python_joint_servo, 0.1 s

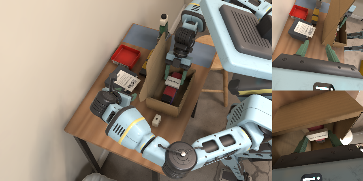R joints 137 23 -101 107 -78 49 -7, 470 54 829, 1 53 -85, -100 3 1, 68. L joints -36 128 80 72 142 -83 -72, 600 272 956, -3 -71 -71, -100 4 0, 58. Torso joints 258. Base. Camera 251 804 1944, 27 -47 -84, -91 -40 -7
right.servo_j([2.394, 0.397, -1.759, 1.875, -1.360, 0.862, -0.116])
right.gripper.move(0.068)
left.servo_j([-0.635, 2.241, 1.401, 1.253, 2.477, -1.448, -1.263])
left.gripper.move(0.058)
torso.move(0.258)
base.move(0.000, 0.000, 0.000)

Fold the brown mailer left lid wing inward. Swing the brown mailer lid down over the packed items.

right.servo_j([2.391, 0.395, -1.763, 1.875, -1.366, 0.861, -0.113])
right.gripper.move(0.058)
left.servo_j([-0.633, 2.217, 1.397, 1.348, 2.476, -1.384, -1.217])
